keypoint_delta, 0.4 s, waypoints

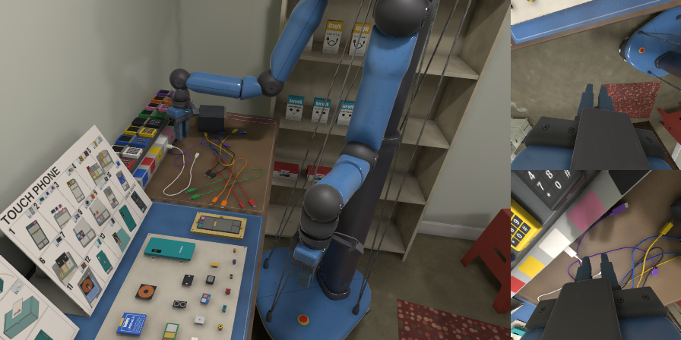R -226 720 1290, -1 100 0, 59 0 81, 21. L 170 679 586, 0 100 0, 50 0 87, 13. Base. Camera 792, 4 55 83, 100 -8 0

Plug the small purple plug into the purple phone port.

R492496552484500528517500472 L499500500500500500500500500 B500500500
